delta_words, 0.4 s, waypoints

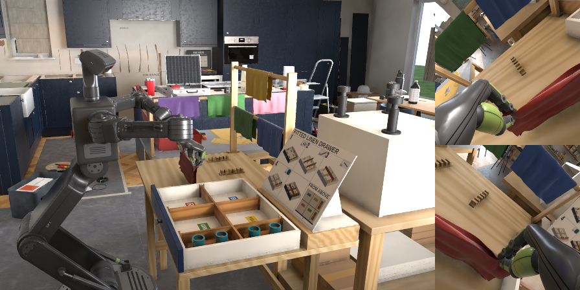R -96 587 1678, 1 100 0, 95 -1 31, 0, tips 15 37 125, 24 47 125, 6 49 125, -10 42 56, -22 42 51. L -170 587 1894, 0 100 0, -95 0 -31, 0, tips 13 -35 125, 23 -47 124, 6 -48 125, -10 -43 56, -22 -42 51. Base. Camera 717, 0 28 96, 100 0 0

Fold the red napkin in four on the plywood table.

R right 22 down 24 away 5 tipnear 1 tipleft 2t505537481i494486493m499485490r500500500l500500500 L right 22 down 25 away 6 tipnear 1 tipleft 2t506465483i494516492m498515491r500500500l500500500 B500500500
